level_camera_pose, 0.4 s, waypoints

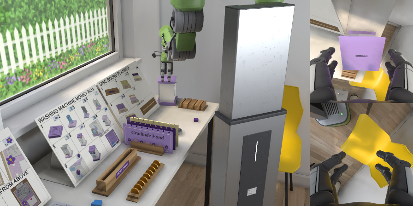R 606 612 1938, 0 100 -1, -25 1 97, 71, tips 18 -44 147, 18 43 147, -18 44 147, -18 -43 147. L 64 647 2004, -1 100 0, 14 0 99, 126, tips 18 71 147, 18 -70 147, -18 -70 147, -18 71 147. Base. Camera 812, -1 38 93, 100 1 0
R652653735500600499475501597071t500500500i500500500m500500500r500500500 L516662751499600500514500599126t500500500i500500500m500500500r500500500 B500500500

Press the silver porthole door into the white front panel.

R652653735500600499475501597072 L516660751499600500514500599124t500499500r500499500
